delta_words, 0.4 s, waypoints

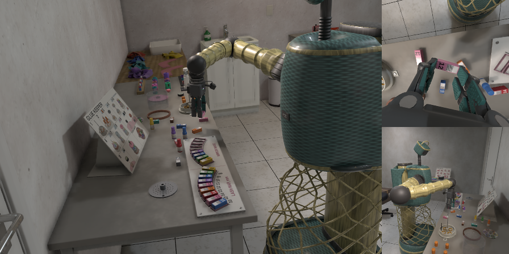R -13 561 1559, -3 100 7, -33 6 -94, 47. Base. Camera 1449, -4 38 92, 100 9 0

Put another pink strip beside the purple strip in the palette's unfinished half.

R left 8 near 104 tipaway 1 cw 26 tipleft 3 close 4 B500500500
